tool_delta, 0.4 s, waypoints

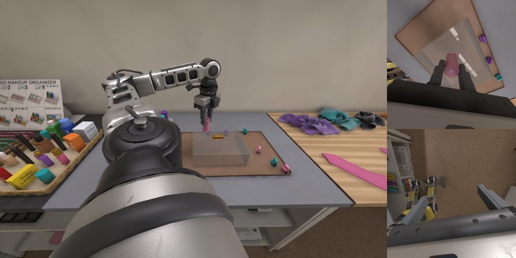R 361 49 -401, 0 100 0, 32 0 -95, 110. L 56 298 482, 0 100 0, 70 0 72, 31. Base. Head 71 36. Camera 1273, 0 58 81, 100 0 0

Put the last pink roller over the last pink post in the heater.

L641453501500500500490 B500500500
